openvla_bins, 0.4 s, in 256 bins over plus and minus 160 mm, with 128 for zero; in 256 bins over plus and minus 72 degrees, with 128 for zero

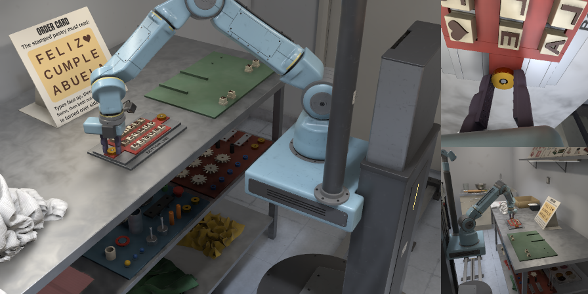R -284 6 1562, 2 85 52, 98 8 -16, 25. Base. Camera 1739, -1 -84 -55

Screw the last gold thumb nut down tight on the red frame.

127 129 126 129 152 143 69 128 128 128
